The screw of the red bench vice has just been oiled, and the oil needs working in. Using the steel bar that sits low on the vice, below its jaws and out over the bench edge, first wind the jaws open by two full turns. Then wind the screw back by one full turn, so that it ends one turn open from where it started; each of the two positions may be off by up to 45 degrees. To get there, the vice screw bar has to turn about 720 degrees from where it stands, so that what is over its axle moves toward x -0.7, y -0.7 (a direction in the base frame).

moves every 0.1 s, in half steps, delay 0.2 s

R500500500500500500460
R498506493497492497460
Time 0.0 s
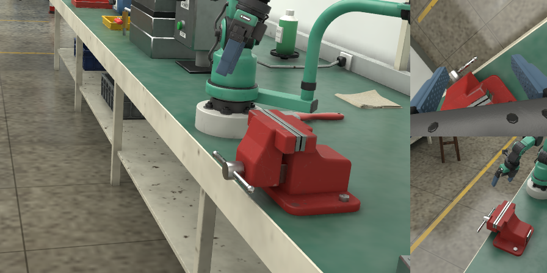C518 R513556510468594490517516597076

R494518482492480492460
R492528471486468482460
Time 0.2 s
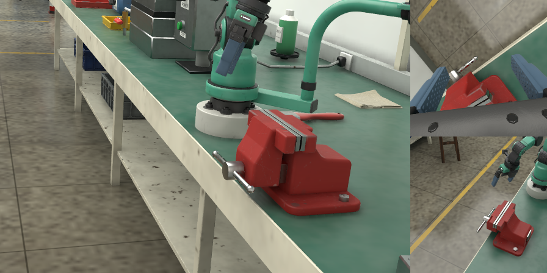C518 R512557510469594489515516597070

R491532467480462471460
R495530468476460463470
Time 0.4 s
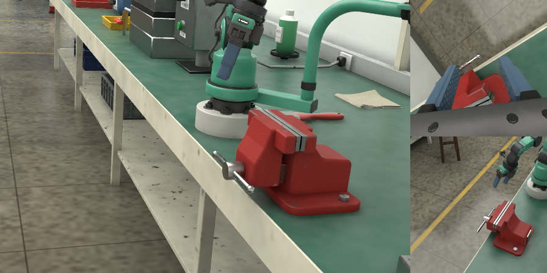C518 R512559508474595484508519598038

R497526470473462459500
R500520475475464457500
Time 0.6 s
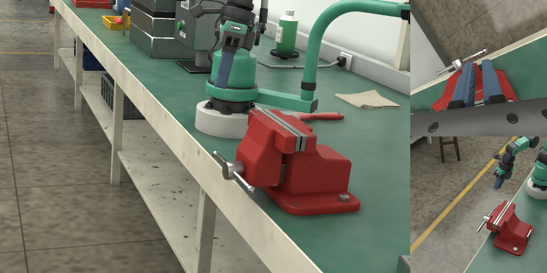C518 R511563503493595471495529596000

R501518478478464456500
R503518480483464453500
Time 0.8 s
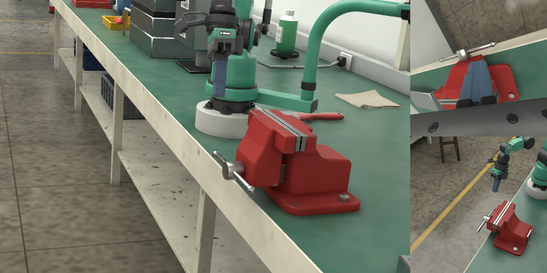C518 R511565501507593464490536593000

R503516480485466451500
R502514482487464452500
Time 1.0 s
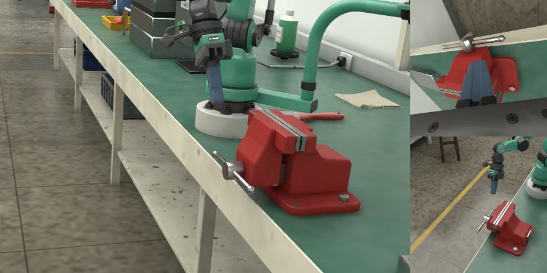C518 R511567499532586460484547587000

R502514484489464452500
R499514485495462452500
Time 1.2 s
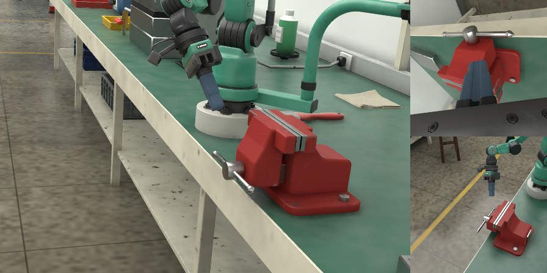C518 R511569497552576461482554582000

R497516487499460452500
R496514489501464459500
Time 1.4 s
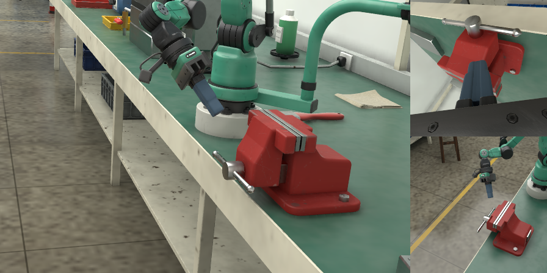C518 R511570495569565468481559578000

R498510491501474471500
R497506495502484484500
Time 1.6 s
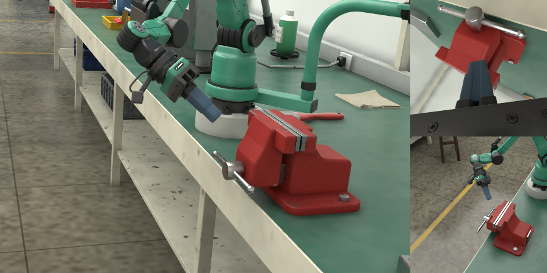C518 R511572494582553478480562576000

R499504498
hold
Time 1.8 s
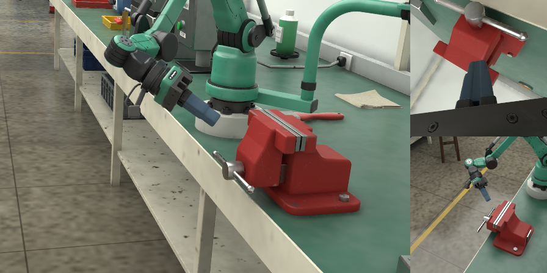C518 R511573493587547484479563575000

R500500500500500500500
R500500500
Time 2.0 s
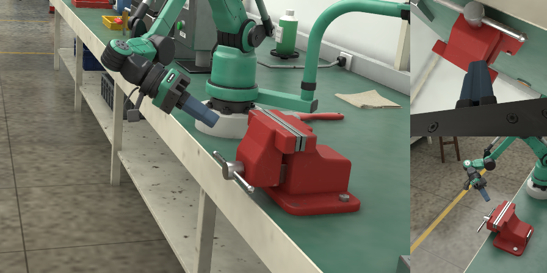C518 R510573493587547485479563575000

hold
R510512502
R521530505
R527544506
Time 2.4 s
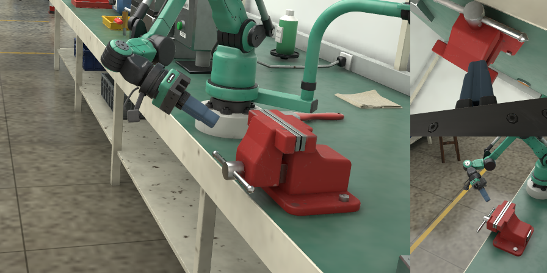C518 R511573493587547485479563575000

R526550510498502500500
R516546512
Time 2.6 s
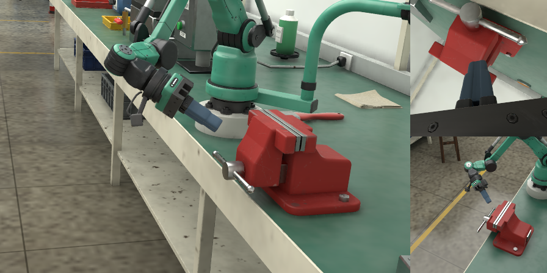C518 R513577494587547485479563575000

R503540513
R498544510
